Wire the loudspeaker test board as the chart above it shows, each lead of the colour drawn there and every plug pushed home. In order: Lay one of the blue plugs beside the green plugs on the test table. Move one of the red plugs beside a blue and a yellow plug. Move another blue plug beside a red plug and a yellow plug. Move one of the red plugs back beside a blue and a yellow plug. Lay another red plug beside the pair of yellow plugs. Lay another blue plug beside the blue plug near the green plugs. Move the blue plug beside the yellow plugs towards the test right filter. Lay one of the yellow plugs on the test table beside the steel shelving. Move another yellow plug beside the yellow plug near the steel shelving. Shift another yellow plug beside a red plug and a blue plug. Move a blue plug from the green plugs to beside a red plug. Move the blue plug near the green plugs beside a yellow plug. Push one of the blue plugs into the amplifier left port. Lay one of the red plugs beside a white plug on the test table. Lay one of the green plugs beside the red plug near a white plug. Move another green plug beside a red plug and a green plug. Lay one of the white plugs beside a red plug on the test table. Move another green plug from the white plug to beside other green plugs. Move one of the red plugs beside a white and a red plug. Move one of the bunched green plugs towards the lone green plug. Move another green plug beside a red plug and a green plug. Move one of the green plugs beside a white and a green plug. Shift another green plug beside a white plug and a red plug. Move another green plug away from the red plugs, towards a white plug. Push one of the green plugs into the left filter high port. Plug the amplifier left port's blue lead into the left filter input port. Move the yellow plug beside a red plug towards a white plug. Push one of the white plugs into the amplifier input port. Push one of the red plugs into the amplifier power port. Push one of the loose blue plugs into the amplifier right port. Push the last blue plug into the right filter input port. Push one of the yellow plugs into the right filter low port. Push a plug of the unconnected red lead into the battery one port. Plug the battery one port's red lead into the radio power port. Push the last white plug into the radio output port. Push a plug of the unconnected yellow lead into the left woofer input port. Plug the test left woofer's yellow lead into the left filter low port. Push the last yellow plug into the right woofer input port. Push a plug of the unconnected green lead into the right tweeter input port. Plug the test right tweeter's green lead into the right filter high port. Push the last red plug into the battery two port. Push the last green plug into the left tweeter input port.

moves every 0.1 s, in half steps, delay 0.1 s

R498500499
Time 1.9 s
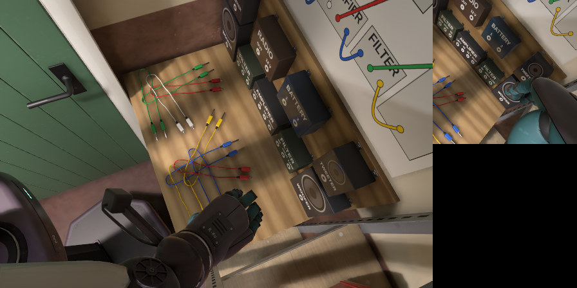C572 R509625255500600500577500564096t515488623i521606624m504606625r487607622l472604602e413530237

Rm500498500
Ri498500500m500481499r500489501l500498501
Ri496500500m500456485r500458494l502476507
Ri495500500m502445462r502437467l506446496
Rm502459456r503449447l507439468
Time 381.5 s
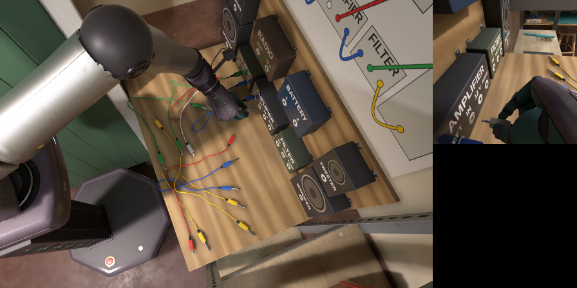C572 R533697339560578517528500404000t517537624i516557625m506545562r490543556l478542551e472585313

hold
hold
hold
hold
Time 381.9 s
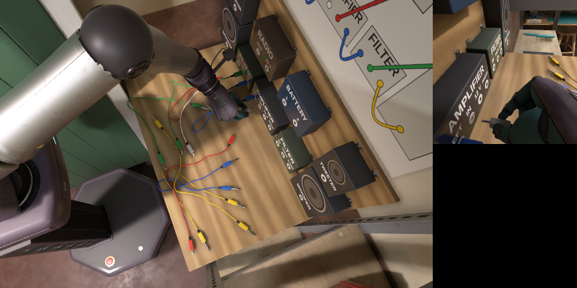C572 R533697339560578517528500404000t517537624i516557625m506545562r490543556l478542551e472585313

hold
hold
hold
hold
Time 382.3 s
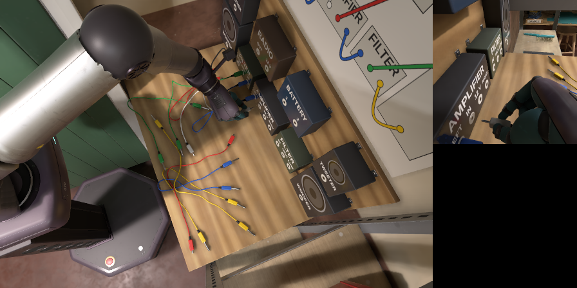C572 R533697339560578517528500404000t517537624i516557625m506545562r490543556l478542551e472585313

hold
hold
hold
hold
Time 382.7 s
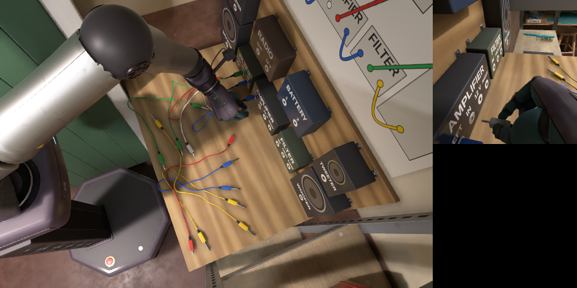C572 R533697339560578517528500404000t517537624i516557625m506545562r490543556l478542551e472585313

hold
R506498501500502502500
R512498502499504504500
R518498504499506504500
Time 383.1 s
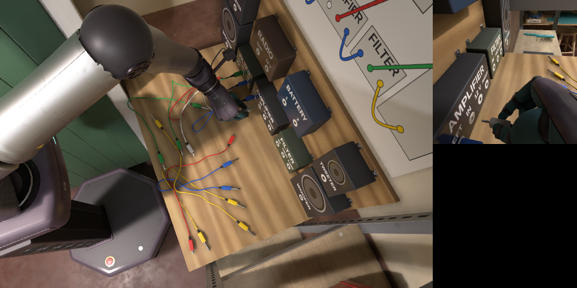C572 R534697339560578517528500404000t517537624i516557625m506545562r490543556l478542551e472585313

R516498503499508504500
R512498502
hold
hold
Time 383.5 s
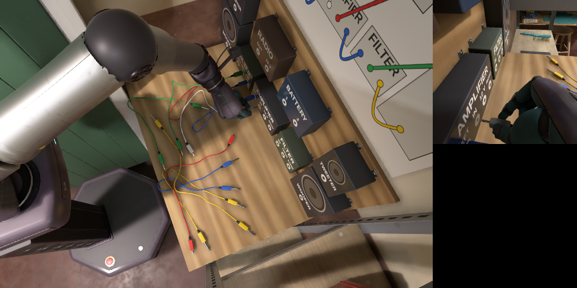C572 R536697340559579515524500403000t517537624i516557625m506545562r490543556l478542551e473587312

hold
hold
hold
hold
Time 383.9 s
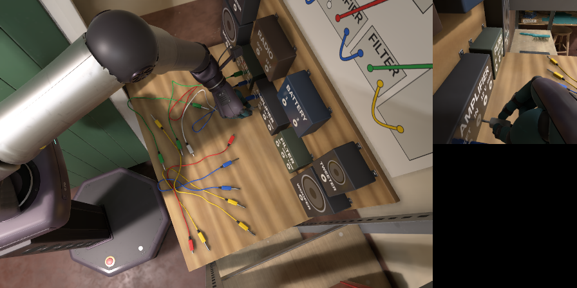C572 R536697340559579514524500403000t517537624i516557625m506545562r490543556l478542551e473588312

hold
hold
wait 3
R502498498500500502500
R504498499
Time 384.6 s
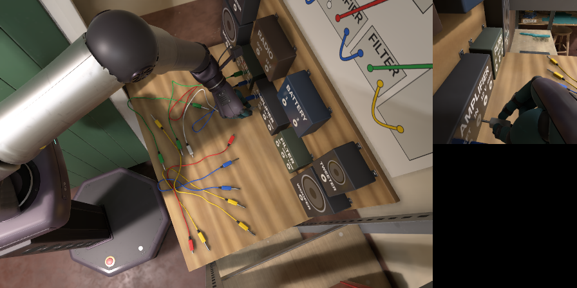C572 R536697340559579514524500403000t517537624i516557625m506545562r490543556l478542551e473588312

R508498502499500504500
R510498502
R512498502
R510498502
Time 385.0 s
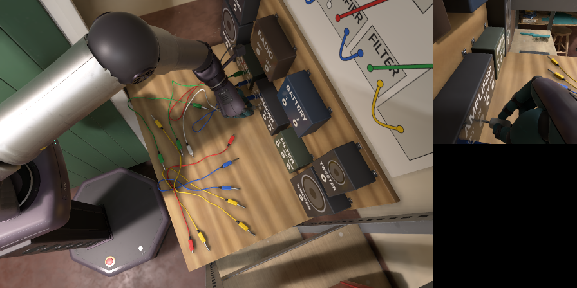C572 R538697341558580514524500403000t517537624i516557625m506545562r490543556l478542551e473588312

hold
hold
Rt500511497i502488496
Rt500513496i502486495
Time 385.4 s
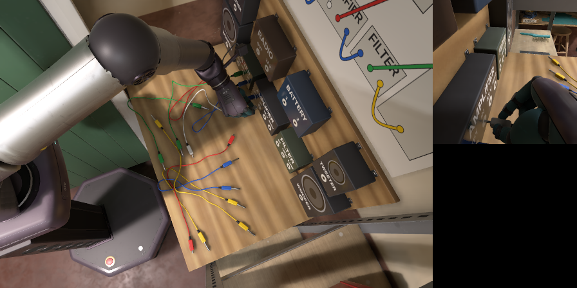C572 R539697341558581514524499403000t516536624i516557625m506545562r490543556l478542551e474589312

Rt501515495i503484494
Rt501518493i503482492
R500500500t503523491i505476489m500500501
R504500503500500498500t504534483i507466481
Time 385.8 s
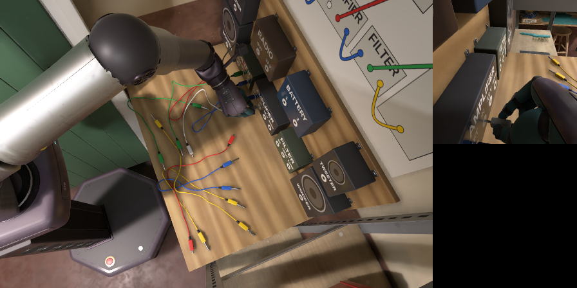C572 R539697341558581514524500403000t516536624i516558625m506545562r490543556l478542551e474589312

R505500505501500496500t505535482i508465480
R511498508503500495500t505536482
R514498511504500493500i508464479
R518496514504500493500
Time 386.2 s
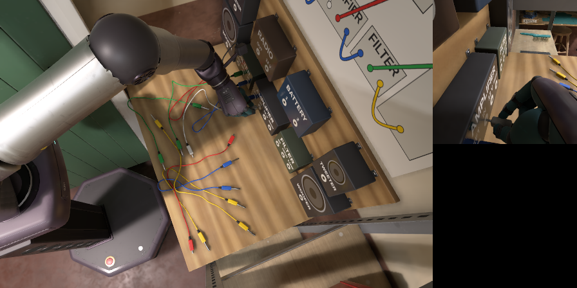C572 R539697342559580514524500403000t516537624i516558625m506545563r490543556l478542551e473589313

R519498516
R523496517501498494500
R520498514
R516498511t511532483
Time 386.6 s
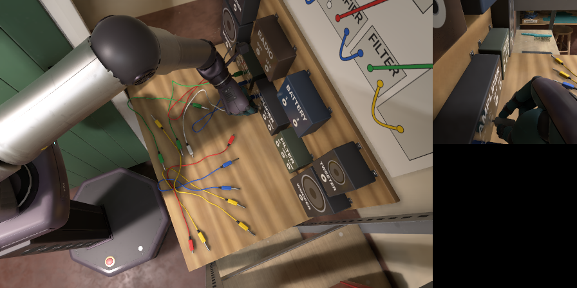C572 R541697343561578514523499403000t510539623i516559626m506545563r490543556l478542551e473591314

R512500511
hold
hold
Rt513531484
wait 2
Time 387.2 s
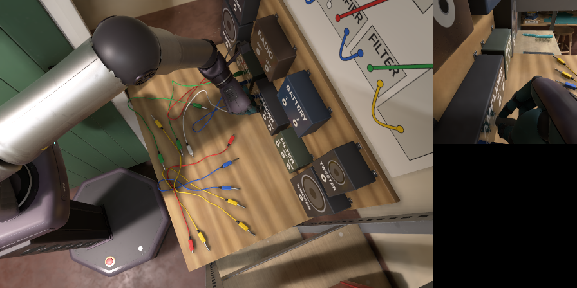C572 R542697343562578514523499403000t511540623i515560626m506545563r490543556l478542551e474592314

R504498503
R502498500t511524489i506470486
R500498498t504508498i502489497
Rt500499500i500501500
Rt500497500i500503500
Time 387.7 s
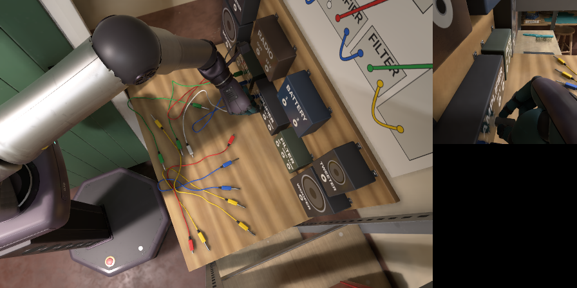C572 R542697343562577514524499403000t510538623i516561626m506545563r490543556l478542551e473591314

Rt500496500i499505500
Rt502491500i499505499m500498503r500498503l501498502
Rt503492501m500499503r500499503l501498505
Rt504495501i500500499m500499507r500498506l500499504
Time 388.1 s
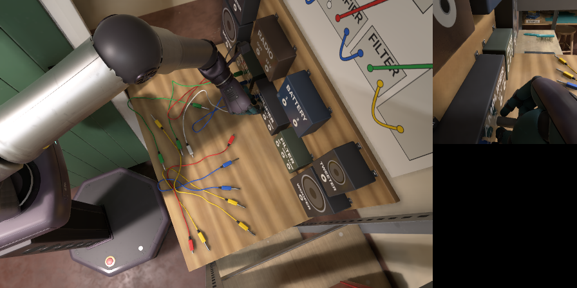C572 R543697344562577515524500403007t511533623i515566626m507544565r490542558l479540552e474591314

R498496498t503497501i500498500m500500505r500499504l500499503
R496492499t503497501
R491486496t503497501m500500502r500500502l500500502
R477476493t503496501m500500502r500500502l500500502
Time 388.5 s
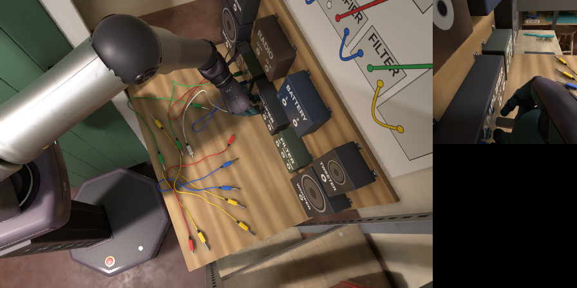C572 R542696343562577515524500403009t514530624i515566626m507544570r490541562l478539556e473591314

R462466486m500500502r500500502
R441458478t500499500m500500502r500500502l501500502
R425452466500498500500t499501500m500500502r500500502
R416456454500494500500m499500502
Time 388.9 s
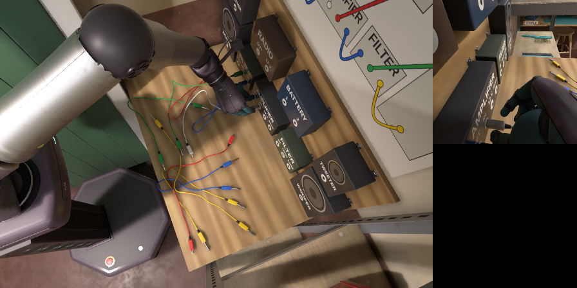C572 R538692342562577515524500403012t516527625i515565626m507543572r490541564l478539558e472585313

R416464444500486500500t499502500i500498500
R428476432500476500500t500506499i501494499
R442484425500466500500t500505500i501495500
R458492418500460500500t500508498i501493498
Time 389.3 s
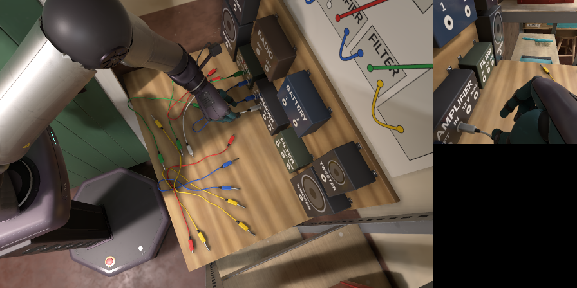C572 R524686334561577520532500405006t515531624i516562625m506543574r490541566l479539559e467573309

R466500417500456500500t501516495i502485495m500500497r500500497l500500498e497458446
R471512421500452500500t500503500i500497500m500500501r500499500l500500501
R476524430500452500500l500500501
R482540441502450500500m500500502r500500502l500500501
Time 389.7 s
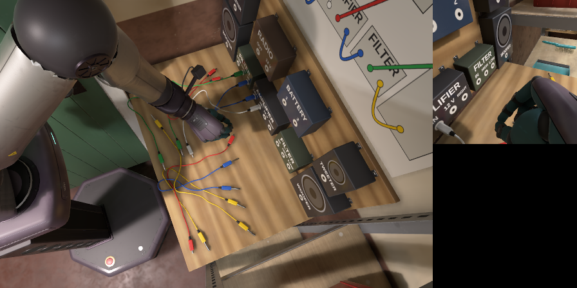C572 R519686322554577534554499416000t515539623i516554624m506543573r490540565l479539559e466566301

R485556454502450500500t501511496i502489496m500500498r500501499l500500498
R487568463502450500500t500499500i500501500m500501500r500500501l501500500
R490574469502450500500t500507498i501495498m500500499r500500499l500500499
R491572474502454500500t500500501i500501500m500500497r500500497l500500497
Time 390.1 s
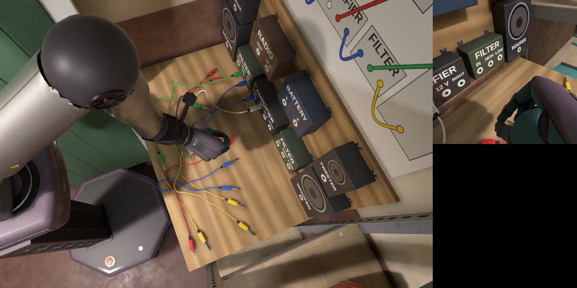C572 R517695315543577547574500433000t515540623i517554624m506544573r490540566l479539559e472570294

R493564476500460500500t501507498i501494498r500500497l500500497
R493550482500468500500t501507498i501494498m500500497r500500497l501501497
R493536486500476500500t500499500i499503501m500500503r500500503l500500503
R496520491t500501500i500501500m500500501r500500501l500500502
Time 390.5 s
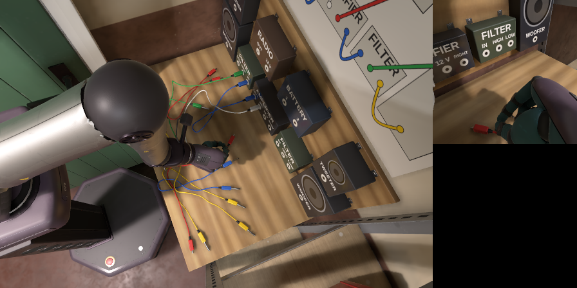C572 R515705312532577555587500450000t516542623i517553624m506544570r490540562l479540556e479580287

Rm500500499r500501500l500500501
Rt500503499i500498499r500501498l500500498
R498500498t501507498i501494498m500500497r500500497l501500498
Rt501508497i501493497m500500497r499500497l501501498
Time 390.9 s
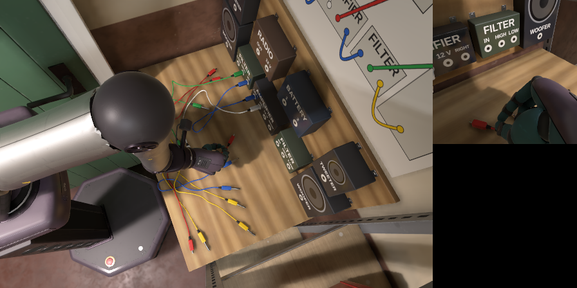C572 R515706312530577557589500454000t515542623i517554624m506544570r490541563l479539557e481582285

Rt500501500i500500501m500500497l501501498
Rt500499500i500501500r500500498
R502502502t500498500i500501500m500500501r501500500l501500500
R507506507t500493501i499505501m500499503r500500502l500500502
R514514513t500491501i499507501m500498504r500500504
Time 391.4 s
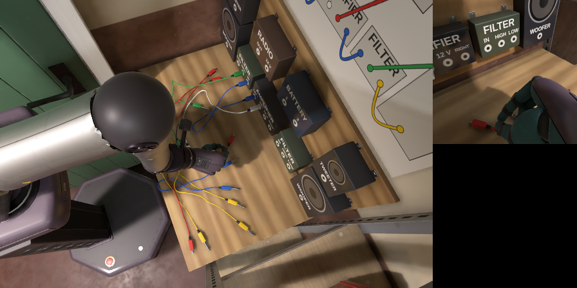C572 R515707312530577557589500454000t515541623i517555624m506544567r490541560l479540555e481582285

R520522521t500490501i499508501m500499504
R525528526t500493500i499507500l500500502
R527530528t500495500i499505500m500501502r500500502
R529530528
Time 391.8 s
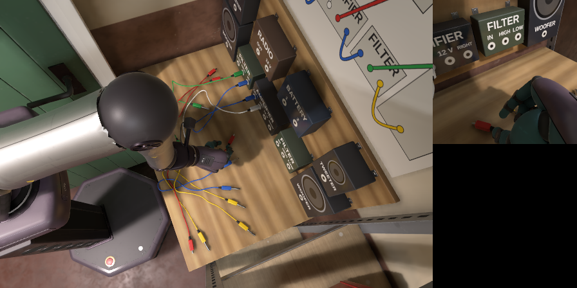C572 R518710314530577557589500454007t515531624i516563625m506542572r490541564l479540557e482585286

R527532528m500501501r500500502l500499501
R523532525
R517532524m500500501
R512530521l500500501
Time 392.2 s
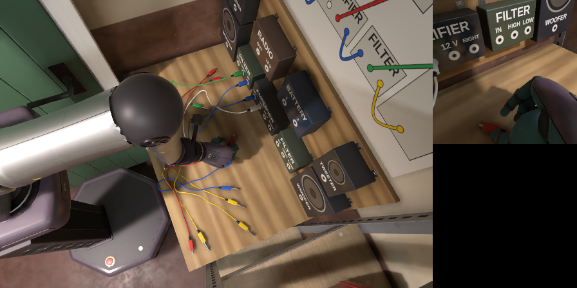C572 R522715319530577557589500454011t515528624i515565625m506544574r490541566l478539559e483591289

R509530516
R504528509
R501526504
R500520502
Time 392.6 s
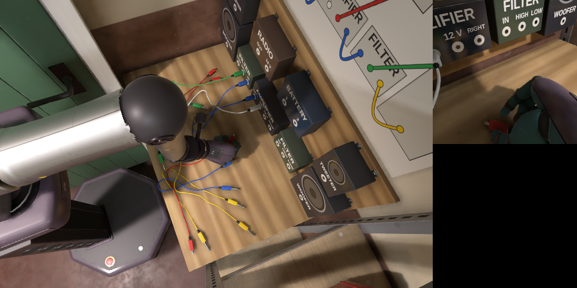C572 R524720322530577557589500454011t515528624i515566625m506543574r490541566l478539560e484596291

R500514500
hold
hold
hold
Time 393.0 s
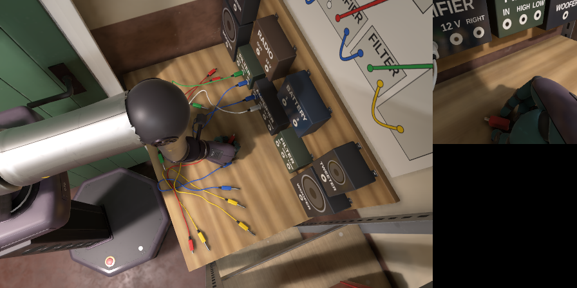C572 R524722323530577557589500454011t515528624i515566625m506543574r490541566l478539560e485598292

Rt499505500i500496500
hold
Ri500496500
Rt499505500i500495500
hold
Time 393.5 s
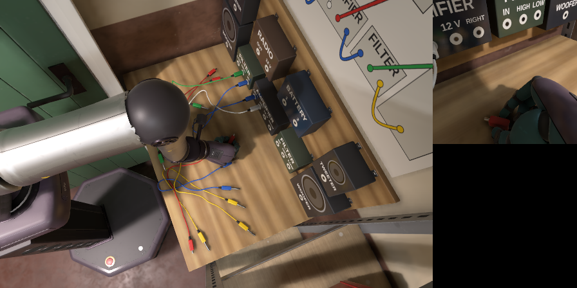C572 R524723323530577557589500454006t516532624i515562625m506543574r490541566l478539560e485598292

Rt499505500i501495500
Rt499502499i500498499
Rt500510497i502491497m500500498r500500499l501500499
Rt501517494i503484494m500500497r500500497l501500497
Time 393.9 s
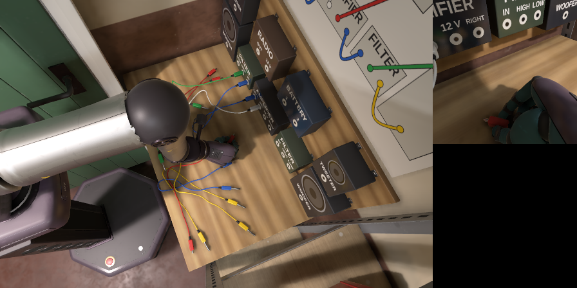C572 R524722322530577557589500454002t516534625i516559626m506543574r490541566l478539560e485598292

Rt500516495i502486495
R498496500t500509497i501492497m500500497r500500497
R498492500m500500497r500500497l500500498
R496482497498498502500m500500497l501500498
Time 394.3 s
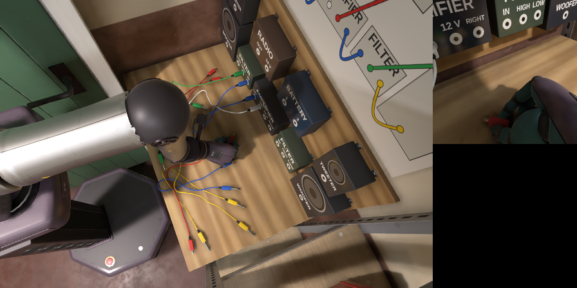C572 R524723322530577557589500454001t516535624i516558625m506543571r490541563l479539557e485598292

R495472493493498505500m500500497r499500497l501501498
R494462489484500509500m500500497r499500497l500501498
R491456482473500513500
R488452479466500517500m500500497r500501497l500500498
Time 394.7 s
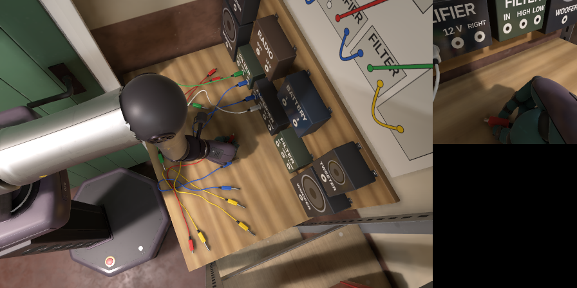C572 R524719322528579555589500454001t516535624i516558625m506544567r490541560l479540554e484594292

R487448475461500519500t500510497i501491497m500500497l500501498
R486450479466500517500t501510497
R489456483472500515500t501513496i502488496m500501498r500501499l500501499
R492468488480500510500t501515495i502486495r500501499
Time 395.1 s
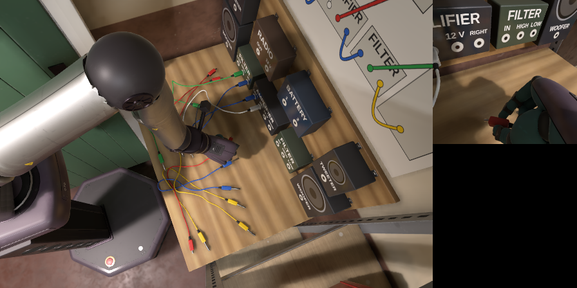C572 R522713318520590539589500454001t516535624i516558625m507544564r490541557l478541552e476581300

Rt501509497i501492497
Rr500501499
hold
hold
